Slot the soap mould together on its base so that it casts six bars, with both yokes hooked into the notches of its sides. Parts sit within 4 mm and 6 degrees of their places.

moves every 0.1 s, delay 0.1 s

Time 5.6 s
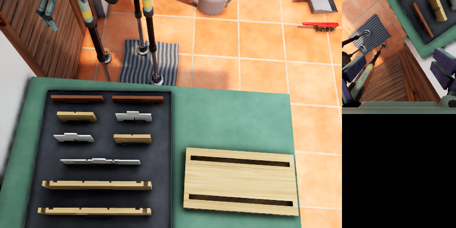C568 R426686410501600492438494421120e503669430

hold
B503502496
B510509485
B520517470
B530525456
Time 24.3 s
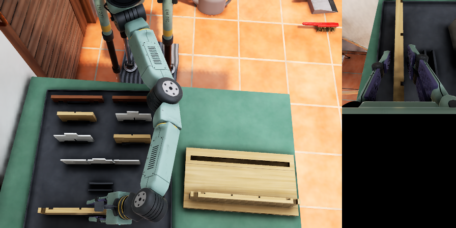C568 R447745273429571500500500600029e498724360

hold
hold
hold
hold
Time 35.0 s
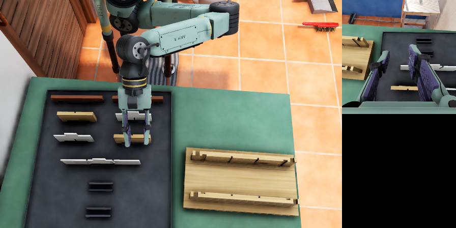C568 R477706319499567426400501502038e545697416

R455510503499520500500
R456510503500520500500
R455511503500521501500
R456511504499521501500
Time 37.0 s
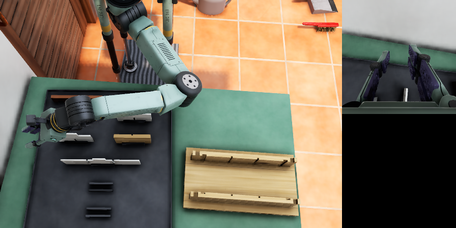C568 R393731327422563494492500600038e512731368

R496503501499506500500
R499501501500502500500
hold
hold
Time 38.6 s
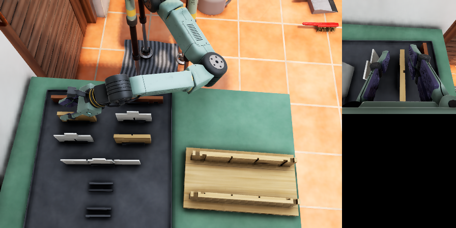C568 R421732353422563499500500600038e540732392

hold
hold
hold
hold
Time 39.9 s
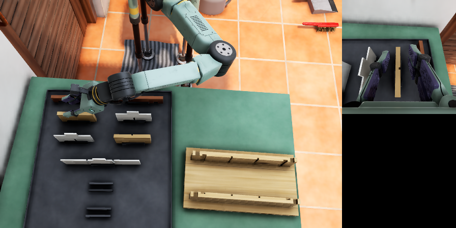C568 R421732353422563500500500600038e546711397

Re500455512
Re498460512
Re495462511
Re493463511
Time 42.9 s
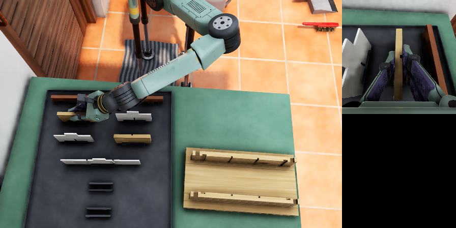C568 R421748353422563500500500600011e545695401

R501484500500499500500
R505469498500497500500
R519462494500493499500e514487517
R535465489500488499500e525497523
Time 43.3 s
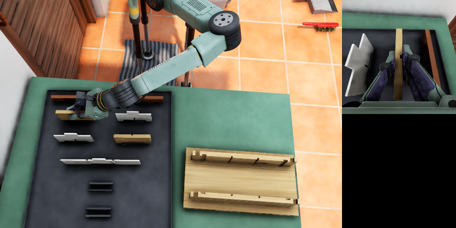C568 R422742353422563498498500600011e545692403

R547471484500486500500e532504527
R550478483500486500500e530505527
R552483482500487500500
R554485482500487500500
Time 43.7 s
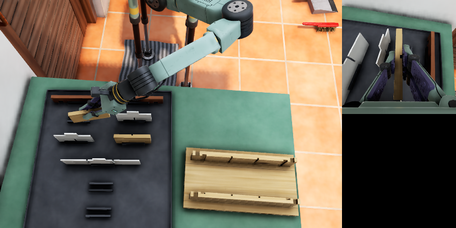C568 R439730347425564484480501598011e556692413

R553487482501487499500e520501527
R554488482501487499500e519506524
R554490482500488499500
R555492482500488499500
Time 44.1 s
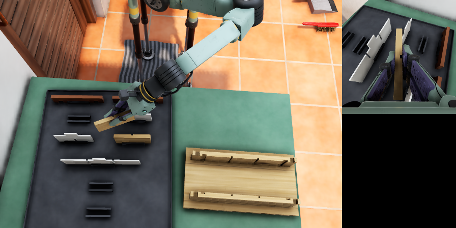C568 R464723339430564469460500591011e567693427

R555492481500487500500
R554492482500487500500
R556493482500487499500
R556493482500488499500
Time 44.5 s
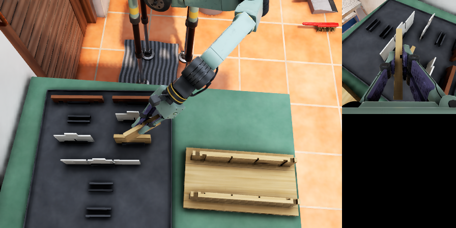C568 R487720331437565457444500583011e572693436

R555494481501488499500
R556495481501487499500
R555496482500487499500
R555496483500488499500e501495509
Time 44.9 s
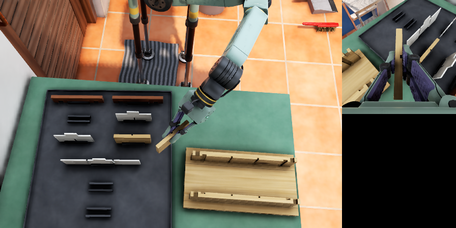C568 R507718324445566449432500573011e573692439

R556496482500488500500
R557496481500487500500
R557498481500487499500
R555498482500487499500
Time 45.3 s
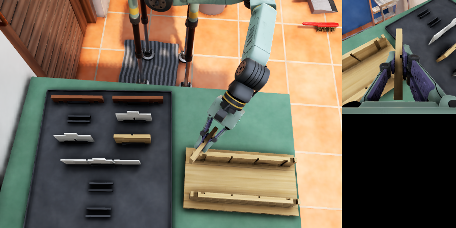C568 R531716317455566440420500560011e574692441

R554498483500487499500
R556499482500486499500
R556500482500486500500
R555500482500487500500
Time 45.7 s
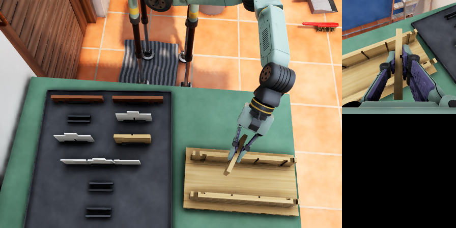C568 R554716309467567433410500545011e573692439

R555501482501486499500
R555503482501486499500
R554505482500485499500
R549507484500485499500
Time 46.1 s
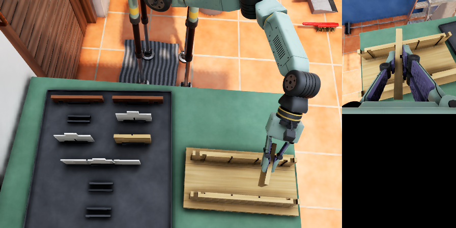C568 R580716301482568429403500524011e570695429

R537509488500487499500
R526510492500489499500
R513509495500493499500
R504506498
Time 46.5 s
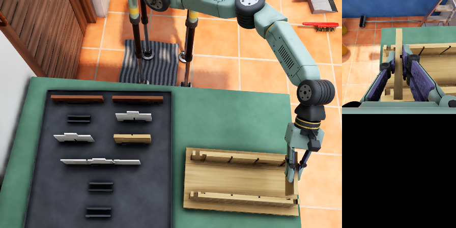C568 R594720297495568427400500507011e568696425

hold
hold
hold
R499504500
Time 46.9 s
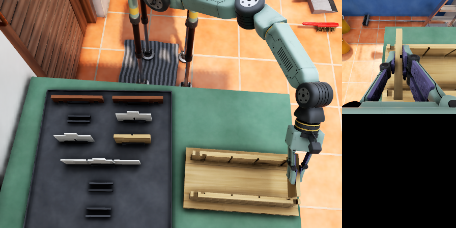C568 R595722296496568427400501506011e568696425

R499508499
R500510499
R500509499
R500506499
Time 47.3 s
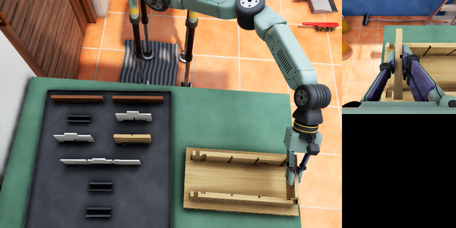C568 R594725296496568427400501506011e568697425

R499504497499500500500
R499504498
R499505500498500500500
R501507502497500500500
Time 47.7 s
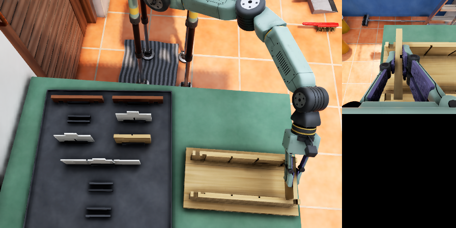C568 R594727295496567426400501506011e569699426

R501508503496500501500
R501506502497500501500
R500502501
hold
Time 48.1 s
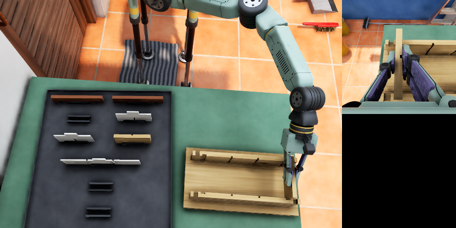C568 R594729296495564423400500506011e571701429

hold
R500508501499500500500e502500503
R500517501
R500523501499500500500
R499523500
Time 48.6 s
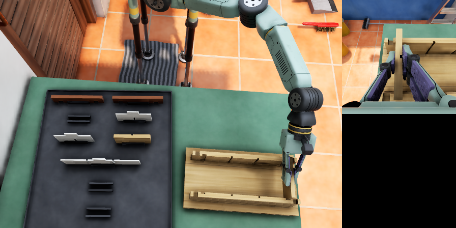C568 R594732296496563423400500506011e572701430

R499519500
R500514500
R500509500
R500506501
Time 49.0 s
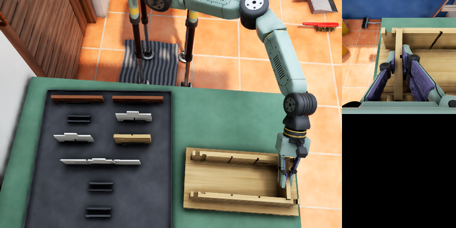C568 R594741296495563422400501506011e574705431

R500503501
hold
hold
R500500500500500500527
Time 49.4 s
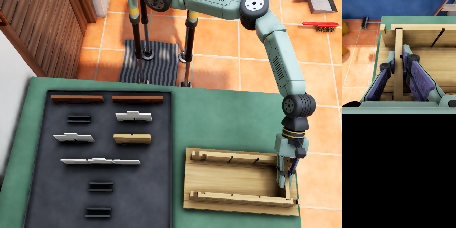C568 R594742296495563422400501506011e574706431

hold
hold
hold
hold
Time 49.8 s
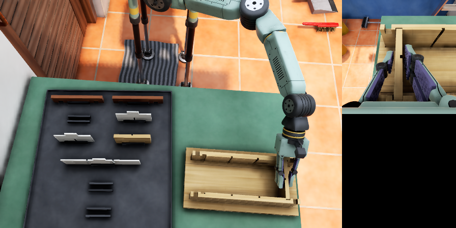C568 R594742296495563422400501506030e574706431

hold
hold
hold
R500484500
R499467500500499500500
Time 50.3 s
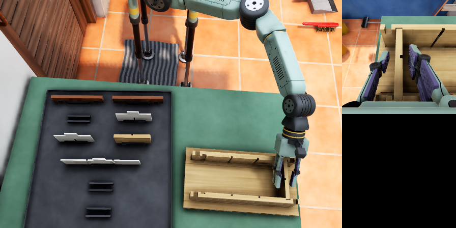C568 R594742296495563422400501506038e574706431

R496451498500496500500
R491446496501493500500
R482446493502491500500
R474451491502488500500e479464490
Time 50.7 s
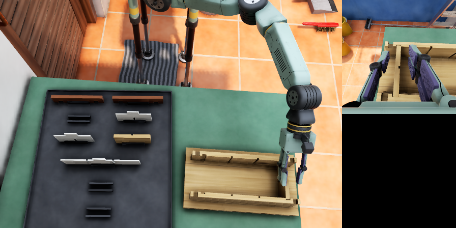C568 R593725296499563422400500501038e570696430

R465458488502485500500e479472488
R457466487503483500500e478479484
R450476488503482501500e477484481
R445483490503481501500e475488477
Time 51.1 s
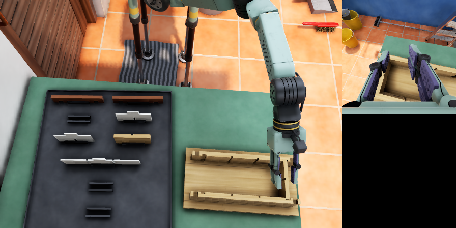C568 R577705291517566427402500478038e559682423

R445492494502480501500e476495475
R443497496502480501500e476501472
R442502501503480501500e475507469
R443506505503480502500e475512468
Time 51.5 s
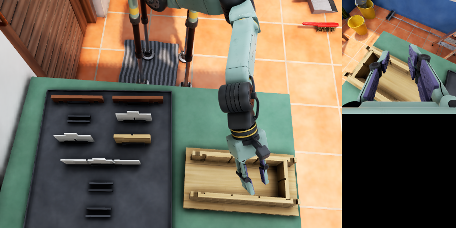C568 R553702289535569436412500452038e549682412

R443510509502480502500e474517467
R444513512502481502500e472518468
R445516516503481502500e469512473
R446517520503482502500e468505477
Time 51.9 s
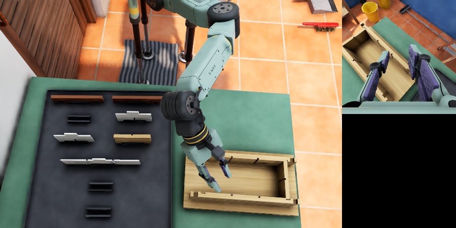C568 R530706293548572450428499430038e538688400

R448518523503482502500
R450520525502482502500e469500485
R451521528502483503500e471500486
R452521530502483503500
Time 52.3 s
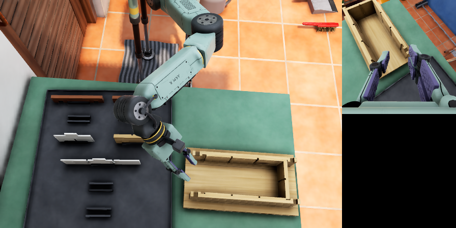C568 R509713303558574465449499414038e526688394

R455521532502483503500
R455523534503483503500e473496493
R456523535502483503500e472484499
R458522537502483503500e472480503
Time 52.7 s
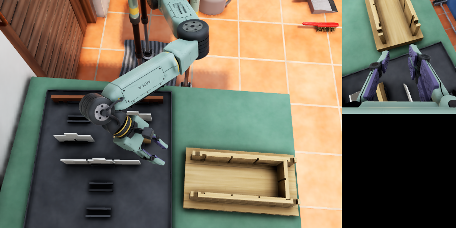C568 R492721314561576478467499406038e518688390

R461522536502484503500e475485503
R466521533502485504500e478490501
R474518526501486503500e483494500
R483513518501489503500e489498499
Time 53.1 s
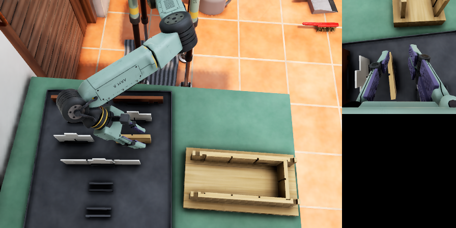C568 R476729329562578493489499401038e508682391

R492507508501493502500e494500499
R498503503
hold
hold
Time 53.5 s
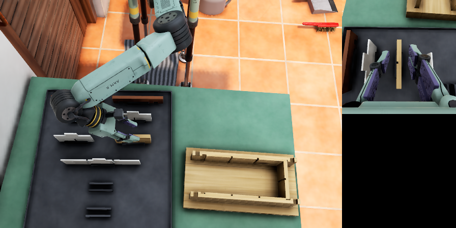C568 R472733333561580500500500400038e504681391

R500514499
R499527499
R500533499
R499529500
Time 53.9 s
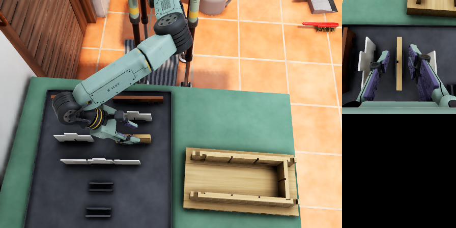C568 R472738333560580500500500400038e505683390

R500522500
R500516500
R500508500
hold
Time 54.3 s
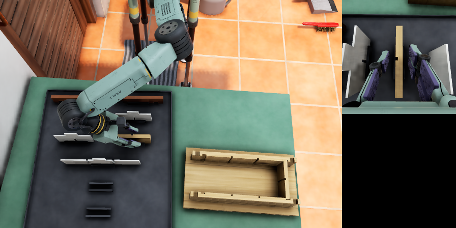C568 R472748333560580500500500400038e505687388

hold
hold
R500500500500500500462
hold
hold
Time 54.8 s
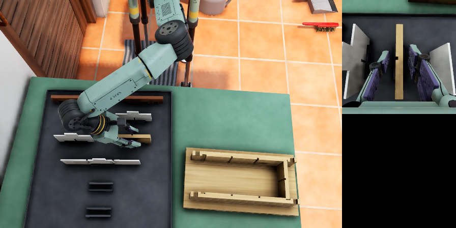C568 R472748333560580500500500400036e506688388

hold
hold
hold
hold
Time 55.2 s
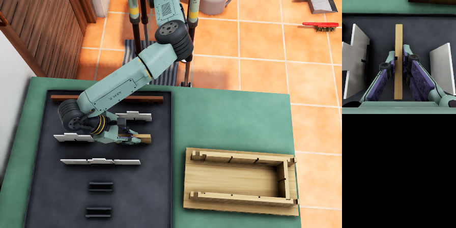C568 R472748333560580500500500400012e506688388

hold
hold
hold
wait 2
R501485499500502500500
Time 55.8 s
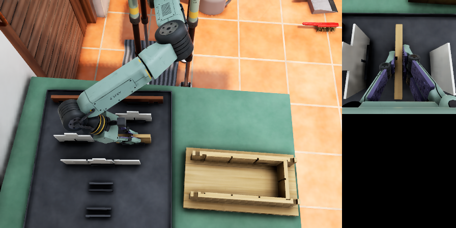C568 R472748333560580500500500400011e506688388

R502470496500504501500
R507460484500510501500
R514462471500516500500
R519469461500519500500
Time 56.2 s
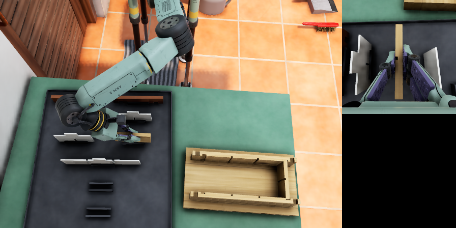C568 R473739331559580496493500400011e506683390

R521476458499520501500
R523481459499520501500
R525484460499520500500
R526488463500520500500e519507501
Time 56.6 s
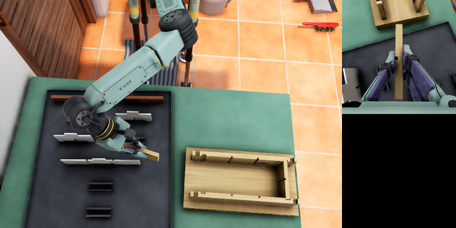C568 R482727312555581479463500407011e510680393

R526490466500521500500e525514499
R528492469500521501500e529516500
R527492474499520501500e529514502
R527493479499520501500e530513504
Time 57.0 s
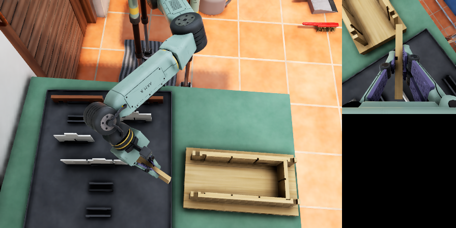C568 R492723300547582466441501419011e517684392

R528494482500521500500e531511507
R528496487500520500500e532513508
R528496491500520500500e533513510
R528497495500520501500
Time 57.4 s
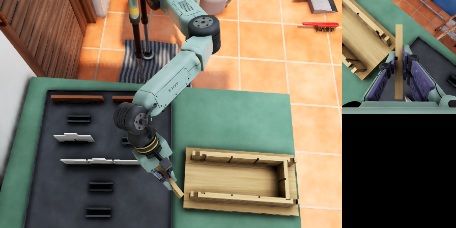C568 R505720292533582453419500442011e533691395

R529497499501520500500
R529498504501520500500
R528500508501520500500
R528501511501520501500
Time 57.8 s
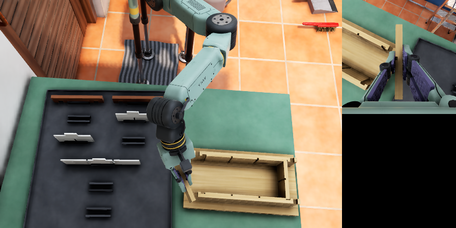C568 R516719292519582447405501468011e547694403

R525501513501519501500
R523502515501518500500
R520502514500517500500
R515504511501514500500
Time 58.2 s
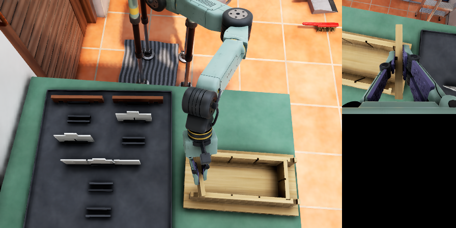C568 R527720298504583444400501494011e559699412

R508504507501511500500
R503505503
R501504501
hold
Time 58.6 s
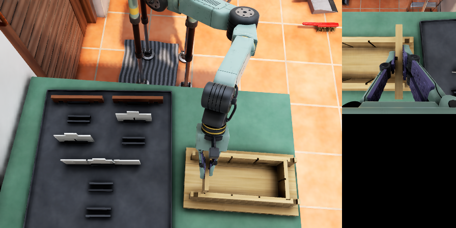C568 R530722300496583445400501507011e561701414

hold
hold
R500504500500501501500
R499507500
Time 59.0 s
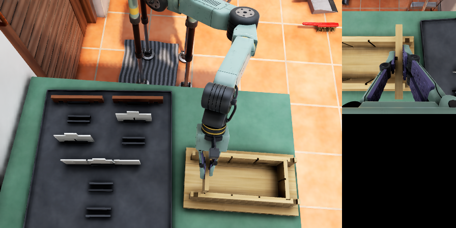C568 R530722300496583445400500507011e562702414

R499509500
R499508500
R500506499
R500504497
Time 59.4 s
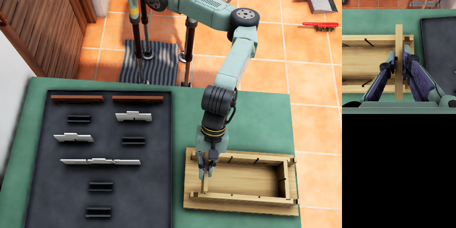C568 R530726300495583445400500508011e562704414

R500504498499500500500
R500505500497500500500
R501507502496500501500
R500508503496500501500
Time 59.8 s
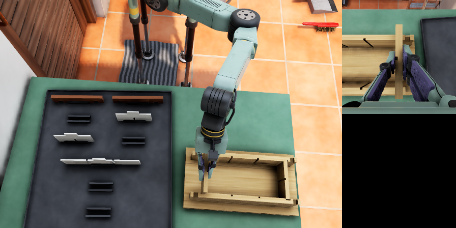C568 R530728300495581442400500508011e564706416

R500506502
hold
hold
R500508501499500500500
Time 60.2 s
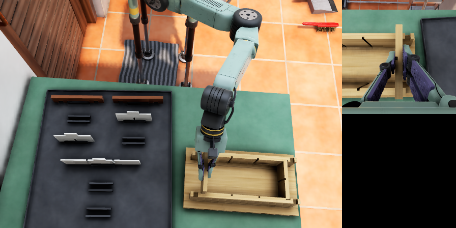C568 R530730300495580440400499508011e565707417

R500517501
R500523501499500500500
R500522500
R499519500
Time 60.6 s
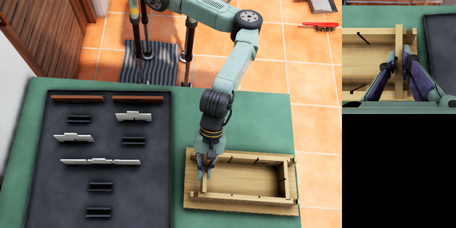C568 R530738301495579439400499508011e567711418

R500514500
R500509500
R500506500
hold
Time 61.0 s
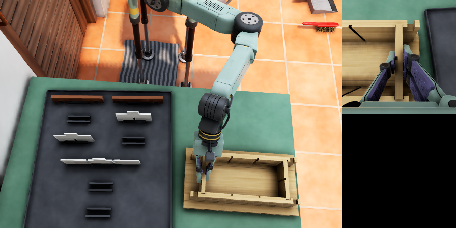C568 R530742300495579439400499508011e568713419

R500502501
hold
R500501500
R500501500500500500527
hold
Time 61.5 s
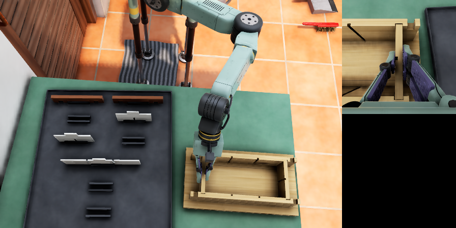C568 R530742301495580440400499508011e568714418

hold
hold
hold
hold
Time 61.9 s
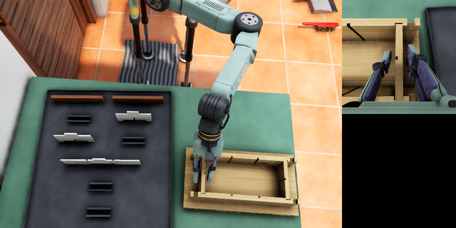C568 R529743301495579439400500508038e568714419

hold
hold
R500484500
R500467500500501500500
R497451500499503500500
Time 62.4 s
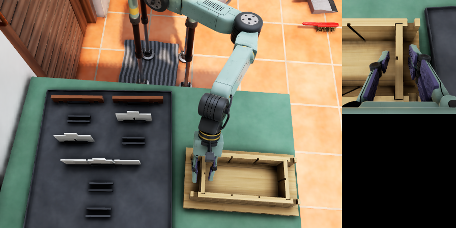C568 R530739301495579439400499508038e567711418

R494447501499506500500
R487444501498509500500
R481445502498512500500
R472453504498516501500
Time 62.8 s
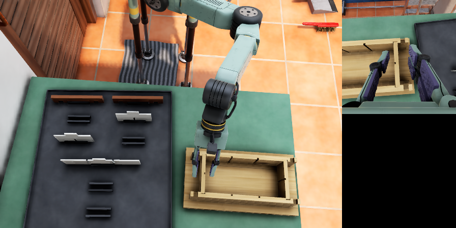C568 R526717301489578439402500518038e563701416

R465461504497519501500
R461474505497520501500
R458484505497520501500
R457494506498520501500
